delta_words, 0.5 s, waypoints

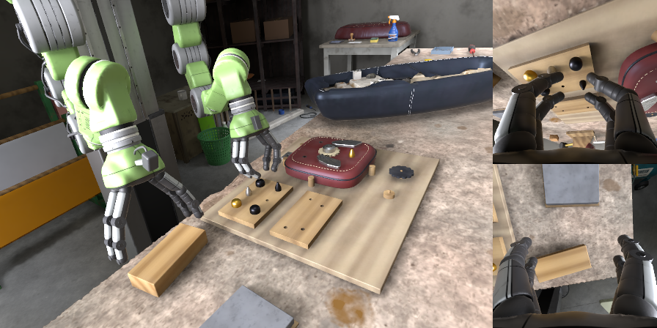R -194 337 431, 19 94 -27, -69 -7 -72, 126, tips 18 -74 147, 18 74 147, -18 74 147, -18 -74 147. L -11 393 703, 17 95 -27, 83 1 56, 34, tips 18 25 147, 18 -25 146, -18 -25 146, -18 25 146. Base. Camera 472, -6 47 88, 99 12 0

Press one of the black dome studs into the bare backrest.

R right 0 tipaway 0 L down 29 cw 1 open 1t500500500i500499500m500500500r500500500 B500500500
